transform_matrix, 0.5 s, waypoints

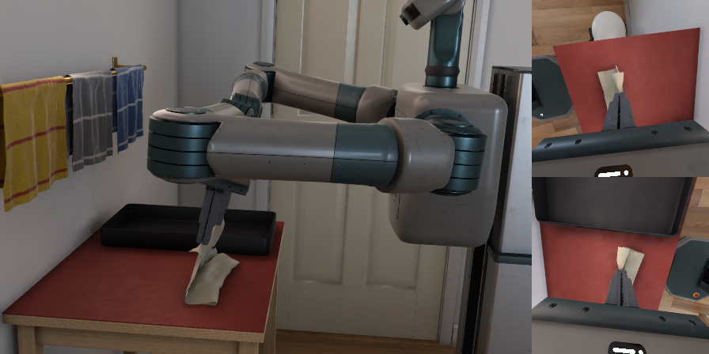R 515 -85 126, 22 0 -98, -98 0 -22, 2. L 517 51 126, 22 0 -98, 98 0 22, 2. Base. Camera 272 1220 539, 10 -97 -23, -99 -11 3
right matrix: 0.004 -0.976 0.216 0.515 -1.000 -0.003 0.003 -0.085 -0.002 -0.216 -0.976 0.126; gripper: 0.002
left matrix: -0.003 0.976 0.219 0.517 1.000 0.002 0.001 0.051 0.000 0.219 -0.976 0.126; gripper: 0.002
base: 0.000 0.000 0.000

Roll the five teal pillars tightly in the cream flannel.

right matrix: 0.003 -0.973 0.229 0.485 -1.000 -0.003 0.002 -0.086 -0.001 -0.229 -0.973 0.140; gripper: 0.005
left matrix: -0.002 0.972 0.235 0.487 1.000 0.001 0.004 0.051 0.004 0.235 -0.972 0.140; gripper: 0.000
